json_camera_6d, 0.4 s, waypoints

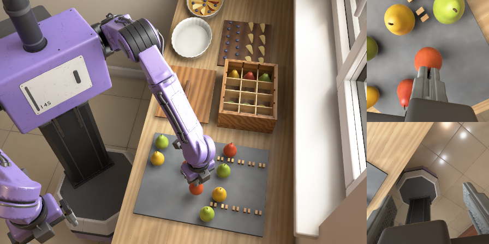R -294 248 808, 1 56 83, -80 50 -33, 94. L 44 192 1185, 1 55 83, -84 46 -29, 4. Base. Camera 1205, -1 -56 -83
{"right": {"position": [-0.294, 0.248, 0.808], "rotation": [0.596, 0.665, -0.451, -0.803, 0.498, -0.327], "gripper": 0.094}, "left": {"position": [0.044, 0.192, 1.185], "rotation": [0.543, 0.698, -0.466, -0.840, 0.456, -0.295], "gripper": 0.004}, "base": [0.000, 0.000, 0.000]}

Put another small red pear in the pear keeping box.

{"right": {"position": [-0.294, 0.247, 0.808], "rotation": [0.596, 0.664, -0.452, -0.803, 0.498, -0.326], "gripper": 0.094}, "left": {"position": [0.063, 0.117, 1.126], "rotation": [0.544, 0.698, -0.466, -0.839, 0.457, -0.296], "gripper": 0.006}, "base": [0.000, 0.000, 0.000]}
